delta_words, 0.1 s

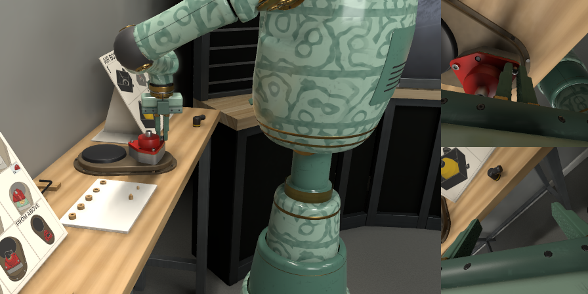R 151 468 1598, -77 62 16, 47 39 79, 110. L -147 489 1311, 0 100 0, 98 0 20, 9. Base. Camera 1422, 1 37 93, 100 -4 0

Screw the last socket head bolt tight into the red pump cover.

R left 1 L left 2 down 1 away 1 cw 26 close 9 B500500500
